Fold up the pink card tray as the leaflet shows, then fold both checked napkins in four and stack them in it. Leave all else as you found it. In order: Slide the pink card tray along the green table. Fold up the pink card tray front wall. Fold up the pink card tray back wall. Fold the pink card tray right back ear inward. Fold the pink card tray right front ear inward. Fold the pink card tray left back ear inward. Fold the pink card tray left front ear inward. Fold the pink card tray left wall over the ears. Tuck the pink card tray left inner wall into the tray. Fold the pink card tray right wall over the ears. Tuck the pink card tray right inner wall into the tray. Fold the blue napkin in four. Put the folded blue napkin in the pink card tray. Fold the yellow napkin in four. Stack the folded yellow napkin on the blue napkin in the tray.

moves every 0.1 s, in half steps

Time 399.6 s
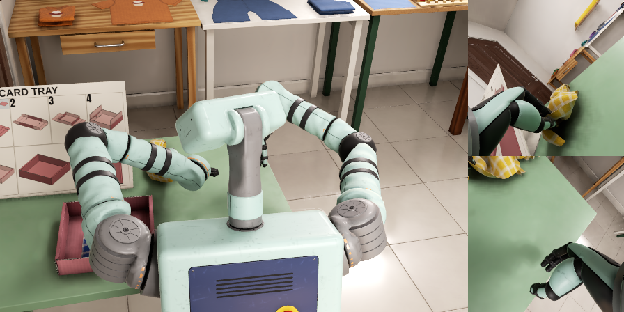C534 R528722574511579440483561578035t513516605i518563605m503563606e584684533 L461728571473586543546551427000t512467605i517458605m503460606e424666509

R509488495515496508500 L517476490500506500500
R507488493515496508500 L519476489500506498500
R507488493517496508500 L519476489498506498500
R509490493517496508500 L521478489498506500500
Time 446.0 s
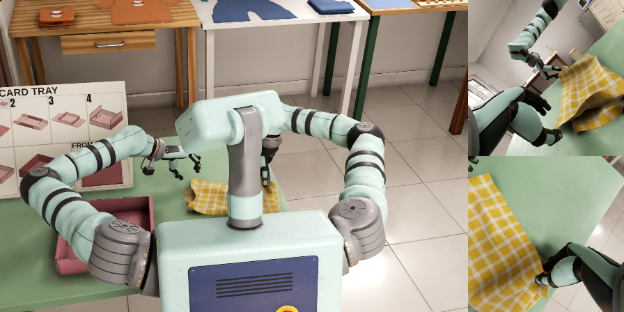C534 R530734564504568426493574567000t513533605i519540605m502539606e586676533 L475728567530595514414533460037t512485604i518436606m503436606e400687494

hold
hold
hold
hold
L502502498
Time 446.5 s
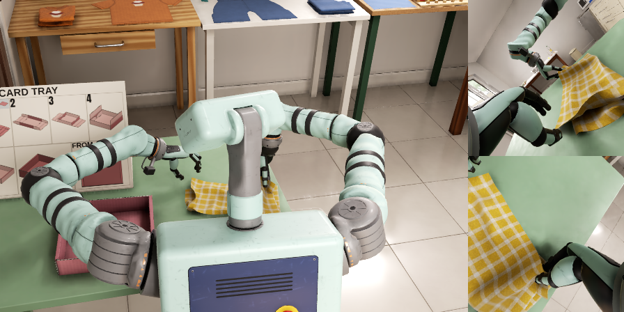C534 R530734564504568426493574567000t513533605i519540605m502539606e586676533 L476728567530595514414533460037t512485604i518436606m503436606e401687494

L502506498502500498500
L502508500
L504508499502502498500
L504508497501502496500
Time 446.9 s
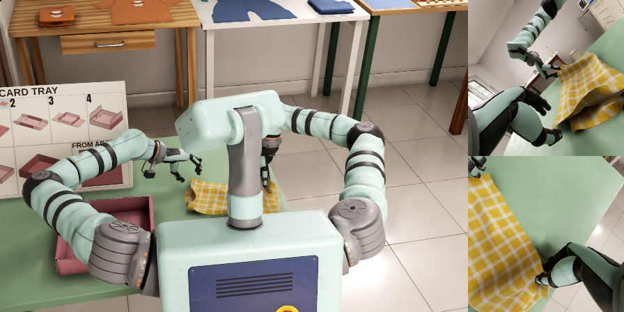C534 R530734565504568426493574567000t513533605i519540605m502539606e586676533 L476731568532594514415535461037t512485604i518436606m503436606e401690494

L504508497
L504506499502500498500
L504506499504500497500
L504506499
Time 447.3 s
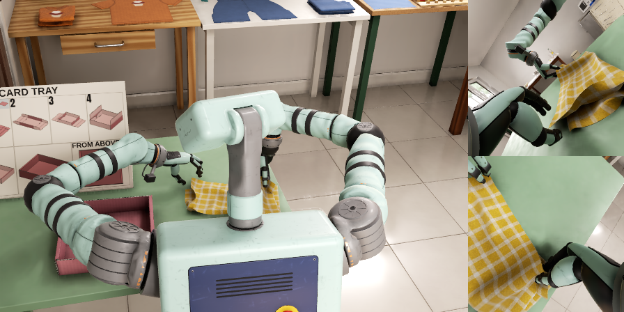C534 R530734564504568426493574567000t513533605i519540605m502539606e586676533 L477733568534593515415537462037t512485604i518436606m503436606e401693494

L508504499502502498500
L510502499
L512502498502500498500
L512500500
